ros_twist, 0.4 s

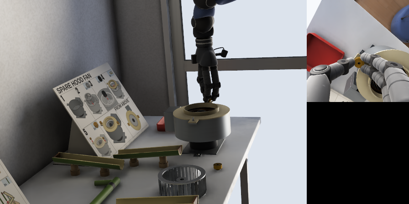R 748 -389 953, 0 -1 -100, -69 73 0, 12, tips 0 -18 176, 15 15 177, -15 17 177. Base. Camera 38 1237 1412, 48 -84 -26, -87 -48 -9

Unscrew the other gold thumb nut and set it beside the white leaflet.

twist: {linear: {x: 0.001, y: 0.005, z: 0.002}, angular: {x: 0.00, y: 0.02, z: 1.85}}
gripper: {position: 0.000}
thumb: {thumb_x: 0.000, thumb_y: 0.000, thumb_z: 0.000}
index: {index_x: 0.000, index_y: -0.004, index_z: -0.002}
middle: {middle_x: 0.000, middle_y: 0.000, middle_z: 0.000}
cmd_vel: {linear: {x: 0.000, y: 0.000}, angular: {z: 0.000}}
